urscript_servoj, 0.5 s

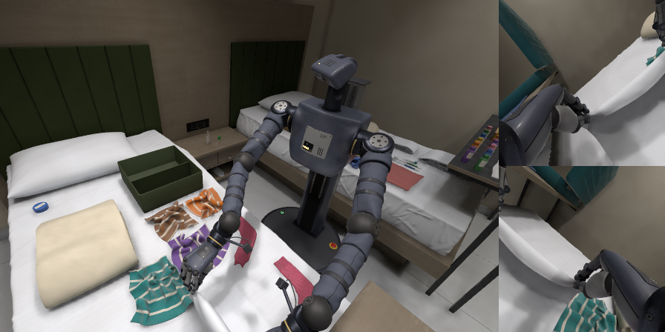R joints 64 -4 -64 39 4 -40 59, 795 20 710, 41 4 -91, 91 7 41, 0, tips 18 39 125, 22 53 127, 8 51 126, -12 47 122, -28 49 109. L joints 62 20 -38 29 79 -30 -43, 825 267 711, 39 -14 -91, -86 30 -42, 0, tips 17 -38 125, 22 -54 127, 5 -52 126, -12 -47 122, -28 -49 109. Torso joints 519. Base. Camera 998 371 1437, -64 -53 -56, -68 73 7
servoj([1.1110, -0.0644, -1.1142, 0.6799, 0.0628, -0.6927, 1.0331]) # right
rq_move(255) # right
set_thumb([0.018, 0.039, 0.125]) # right
set_index([0.022, 0.053, 0.127]) # right
set_middle([0.008, 0.051, 0.126]) # right
set_ring([-0.012, 0.047, 0.122]) # right
set_little([-0.028, 0.049, 0.109]) # right
servoj([1.0893, 0.3405, -0.6628, 0.5069, 1.3792, -0.5243, -0.7475]) # left
rq_move(255) # left
set_thumb([0.017, -0.038, 0.125]) # left
set_index([0.022, -0.054, 0.127]) # left
set_middle([0.005, -0.052, 0.126]) # left
set_ring([-0.012, -0.047, 0.122]) # left
set_little([-0.028, -0.049, 0.109]) # left
set_torso([0.519])
set_base([0.000, 0.000, 0.0000])

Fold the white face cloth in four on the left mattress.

servoj([1.1145, -0.0749, -1.1243, 0.6439, 0.0517, -0.6629, 1.0517]) # right
set_thumb([0.021, 0.081, 0.100]) # right
set_index([0.018, 0.026, 0.113]) # right
set_middle([0.005, 0.038, 0.119]) # right
set_ring([-0.012, 0.048, 0.122]) # right
servoj([1.0981, 0.3173, -0.6366, 0.4510, 1.4162, -0.5133, -0.8280]) # left
set_thumb([0.021, -0.081, 0.100]) # left
set_index([0.018, -0.026, 0.113]) # left
set_middle([0.005, -0.039, 0.119]) # left
set_ring([-0.012, -0.048, 0.122]) # left
set_base([0.000, 0.000, 0.0002])
